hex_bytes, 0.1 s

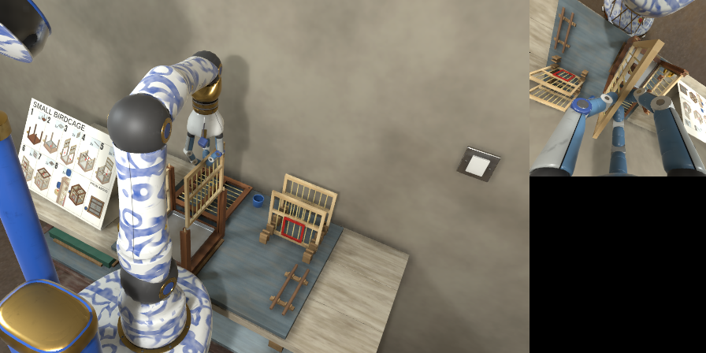R -84 709 896, 2 100 -1, -88 2 47, 14, tips 0 -8 147, 16 10 147, -15 10 147. Base. Camera 1107, 6 64 76, 100 -9 0

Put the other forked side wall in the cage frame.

800801822800800800FF7800800800800800800800800800800800800
